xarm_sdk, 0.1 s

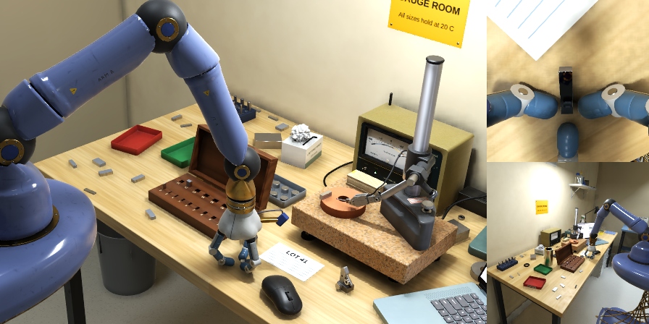R 464 -186 -1, 0 0 -100, -94 -35 0, 19, tips 0 -18 132, 15 9 132, -15 9 132. Base. Camera -435 -1043 942, 63 60 -48, 70 -71 3
arm.set_servo_cartesian([463.5, -186.0, -1.0, -180.0, -0.1, -69.7])
arm.set_gripper_position(114)
arm.move_thumb(0.0, -17.7, 132.3)
arm.move_index(15.5, 8.8, 132.3)
arm.move_middle(-14.8, 8.6, 132.3)
base.move(0.0, 0.0, 0.0)

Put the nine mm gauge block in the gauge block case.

arm.set_servo_cartesian([463.6, -186.0, -1.2, -180.0, -0.1, -70.2])
arm.set_gripper_position(76)
arm.move_thumb(0.0, -12.7, 132.3)
arm.move_index(11.5, 6.8, 132.3)
arm.move_middle(-10.8, 6.6, 132.3)
base.move(-0.2, 0.0, 0.0)
